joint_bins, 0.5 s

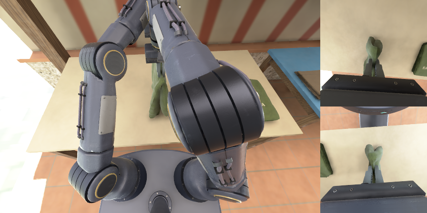R joints -76 46 -69 77 22 88 5, 428 -1 355, 0 0 -100, -10 99 0, 7. L joints -27 56 3 31 -21 103 -148, 585 14 354, 0 0 -100, 10 -100 0, 8. Torso joints 534. Base. Camera 41 1 732, 52 0 -86, 1 -100 0

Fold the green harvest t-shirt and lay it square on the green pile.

122 109 131 118 110 147 103 9 123 112 124 129 131 143 160 15 128 128 128 128
